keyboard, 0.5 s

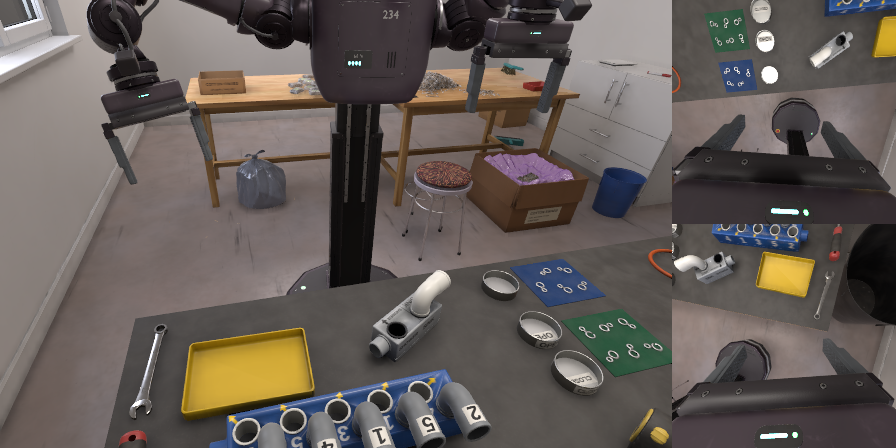R -262 269 577, 27 93 -24, -85 12 -51, 110. L 281 175 628, 0 100 0, -100 0 -6, 110. Camera 543, 1 55 84, 100 -2 0

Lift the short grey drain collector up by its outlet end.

R> d15 f58 w3 k17 q12 l6
